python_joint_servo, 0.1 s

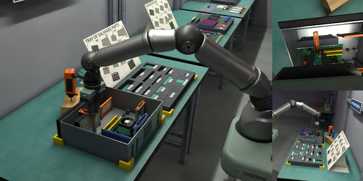R joints -28 51 -15 66 13 65 14, 656 225 122, 0 0 -100, -3 -100 0, 20. Torso joints 501. Base. Camera 90 1099 800, 35 -80 -49, -91 -42 3
arm.servo_j([-0.493, 0.887, -0.270, 1.147, 0.229, 1.137, 0.252])
arm.gripper.move(0.020)
torso.move(0.501)
base.move(0.000, 0.000, 0.000)

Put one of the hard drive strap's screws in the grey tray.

arm.servo_j([-0.494, 0.886, -0.270, 1.147, 0.228, 1.136, 0.252])
